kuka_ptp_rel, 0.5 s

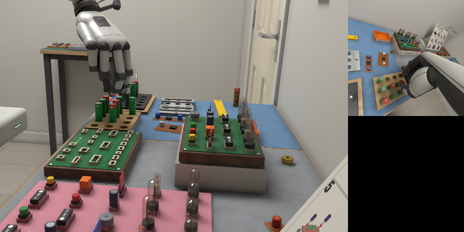R joints -8 -10 125 -54 56 60, 531 -28 113, 0 1 -100, 71 -70 -1, 24, tips 21 44 177, 34 89 178, 9 89 178, -14 57 94, -30 55 85. Torso joints 366. Base. Camera 769 -942 338, -8 95 -31, 100 9 4

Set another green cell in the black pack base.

PTP_REL {A1 0.97, A2 0.78, A3 1.32, A4 -0.12, A5 -2.80, A6 1.76}
GRIP(24.3)
